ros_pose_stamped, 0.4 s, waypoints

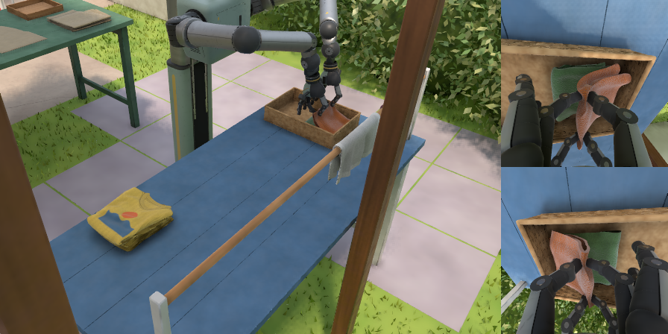R 583 25 884, 20 11 -97, -98 2 -20, 4, tips 0 -12 144, 23 78 145, 0 9 145, -23 78 145. L 583 136 880, 19 -10 -98, 98 -1 20, 4, tips 0 11 144, 23 -86 142, 0 -10 145, -23 -78 145. Base. Camera 1360 -1542 1908, -46 65 -61, 80 60 3
right_pose: {position: {x: 0.5830, y: 0.0251, z: 0.8841}, orientation: {x: -0.698, y: 0.706, z: -0.033, w: 0.110}}
right_gripper: {position: 0.0037}
right_thumb: {thumb_x: 0.0000, thumb_y: -0.0119, thumb_z: 0.1435}
right_index: {index_x: 0.0230, index_y: 0.0776, index_z: 0.1449}
right_middle: {middle_x: 0.0000, middle_y: 0.0095, middle_z: 0.1447}
right_ring: {ring_x: -0.0230, ring_y: 0.0782, ring_z: 0.1448}
left_pose: {position: {x: 0.5830, y: 0.1364, z: 0.8800}, orientation: {x: 0.710, y: 0.696, z: 0.033, w: 0.105}}
left_gripper: {position: 0.0036}
left_thumb: {thumb_x: 0.0000, thumb_y: 0.0113, thumb_z: 0.1437}
left_index: {index_x: 0.0230, index_y: -0.0855, index_z: 0.1422}
left_middle: {middle_x: 0.0000, middle_y: -0.0100, middle_z: 0.1451}
left_ring: {ring_x: -0.0230, ring_y: -0.0778, ring_z: 0.1448}
base: {forward: 0.0000, left: 0.0000, turn_left: 0.000}

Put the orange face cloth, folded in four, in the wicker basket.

right_pose: {position: {x: 0.5666, y: 0.0255, z: 0.8591}, orientation: {x: -0.699, y: 0.708, z: -0.022, w: 0.096}}
right_gripper: {position: 0.0000}
right_thumb: {thumb_x: 0.0000, thumb_y: -0.0025, thumb_z: 0.1397}
right_index: {index_x: 0.0230, index_y: 0.0774, index_z: 0.1449}
right_middle: {middle_x: 0.0000, middle_y: -0.0045, middle_z: 0.1386}
right_ring: {ring_x: -0.0230, ring_y: 0.0787, ring_z: 0.1443}
left_pose: {position: {x: 0.5669, y: 0.1362, z: 0.8552}, orientation: {x: 0.708, y: 0.700, z: 0.018, w: 0.092}}
left_gripper: {position: 0.0000}
left_thumb: {thumb_x: 0.0000, thumb_y: 0.0016, thumb_z: 0.1400}
left_index: {index_x: 0.0230, index_y: -0.0881, index_z: 0.1401}
left_middle: {middle_x: 0.0000, middle_y: 0.0051, middle_z: 0.1384}
left_ring: {ring_x: -0.0230, ring_y: -0.0779, ring_z: 0.1447}
base: {forward: 0.0000, left: -0.0002, turn_left: 0.000}
